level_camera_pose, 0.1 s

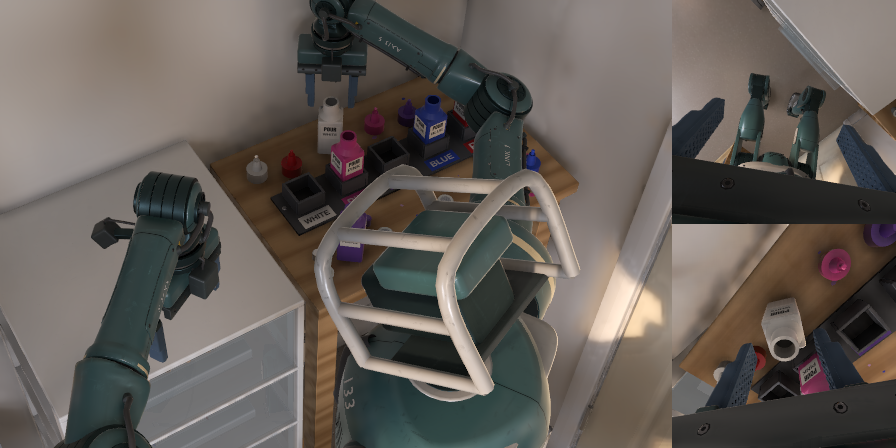R 29 1221 1300, 1 100 0, 100 -1 -3, 56. L -152 1062 741, 0 100 0, 45 0 89, 110. Base. Camera 1336, 2 77 64, 100 -3 0
R507805575501600500600499497056 L462765435500600500545500589110 B500500500

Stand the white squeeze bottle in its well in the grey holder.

R507812575501600500600499496056
